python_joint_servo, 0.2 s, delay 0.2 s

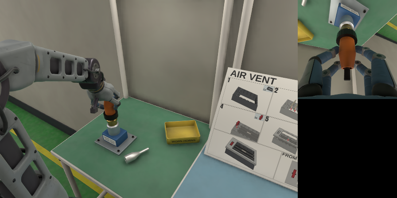R joints -25 -11 130 0 28 -90, 721 187 199, 49 23 -84, -42 91 0, 34, tips 18 -25 147, 18 25 146, -18 6 141, -18 -7 141. Torso joints 216. Camera 241 -374 684, 66 50 -55, 57 -82 -6
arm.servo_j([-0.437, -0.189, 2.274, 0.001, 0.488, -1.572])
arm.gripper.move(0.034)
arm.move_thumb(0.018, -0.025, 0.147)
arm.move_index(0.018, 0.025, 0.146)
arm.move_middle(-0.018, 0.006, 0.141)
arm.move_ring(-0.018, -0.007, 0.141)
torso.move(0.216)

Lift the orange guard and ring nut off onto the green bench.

arm.servo_j([-0.437, -0.196, 2.260, 0.003, 0.508, -1.573])
arm.gripper.move(0.019)
arm.move_thumb(0.018, -0.007, 0.141)
arm.move_index(0.018, 0.003, 0.138)
arm.move_middle(-0.018, 0.002, 0.139)
arm.move_ring(-0.018, -0.003, 0.139)
